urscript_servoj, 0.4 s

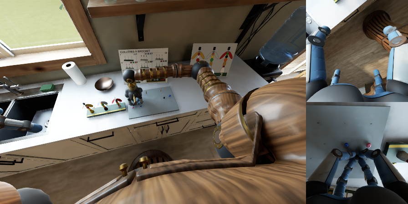R joints 31 72 -99 108 70 -87 39, 588 -28 30, 0 0 -100, 77 64 0, 20, tips 0 -20 179, 20 0 179, 0 19 179, -20 0 179. L joints 100 102 -38 144 -39 107 -24, 265 360 484, 0 0 -100, 15 -99 0, 195, tips 0 110 179, 110 0 179, 0 -110 179, -110 0 179. Torso joints 428. Base. Camera 102 -19 749, 52 -17 -84, -30 -95 0
servoj([0.5412, 1.2577, -1.7333, 1.8765, 1.2202, -1.5180, 0.6760]) # right
rq_move(229) # right
set_thumb([0.000, -0.020, 0.179]) # right
set_index([0.020, 0.000, 0.179]) # right
set_middle([0.000, 0.019, 0.179]) # right
set_ring([-0.020, 0.000, 0.179]) # right
servoj([1.7388, 1.7723, -0.6673, 2.5099, -0.6890, 1.8674, -0.4148]) # left
rq_move(0) # left
set_thumb([0.000, 0.110, 0.179]) # left
set_index([0.110, 0.000, 0.179]) # left
set_middle([0.000, -0.110, 0.179]) # left
set_ring([-0.110, 0.000, 0.179]) # left
set_torso([0.428])
set_base([0.000, 0.000, 0.0000])

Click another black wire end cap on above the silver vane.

servoj([0.5418, 1.2568, -1.7340, 1.8771, 1.2186, -1.5166, 0.6765]) # right
rq_move(246) # right
set_thumb([0.000, -0.011, 0.179]) # right
set_index([0.013, 0.000, 0.179]) # right
set_middle([0.000, 0.013, 0.179]) # right
set_ring([-0.012, 0.000, 0.179]) # right
set_base([0.000, 0.000, 0.0002])
